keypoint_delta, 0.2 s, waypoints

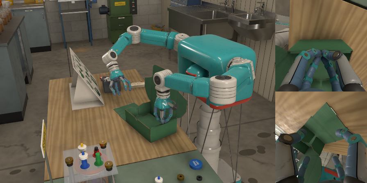R -111 669 1429, 32 79 -52, 84 1 54, 86, tips 0 -50 124, 49 0 123, 0 49 123, -50 0 123. L 96 679 1115, -1 100 0, -23 -1 -97, 6, tips 0 9 124, 10 0 124, 0 -10 123, -9 0 123. Base. Camera 777, -1 43 90, 100 3 0

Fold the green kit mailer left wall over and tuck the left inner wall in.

R503509501496502500502503506t500500500i500500500m500500500r500500500 L499507501502501504500501495t500500500i499500499m500500500r500500500 B500500501
